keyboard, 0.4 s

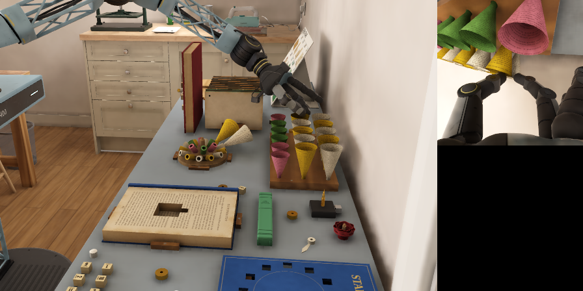R 259 435 1336, 61 56 -55, 52 24 82, 14, tips 0 -20 176, 30 125 157, 0 17 178, -30 125 157. Base. Camera 1379, 0 38 92, 100 0 0

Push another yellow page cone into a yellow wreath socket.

> a1 f9 s2 x13 thumb 0 6 0 middle 0 -7 0
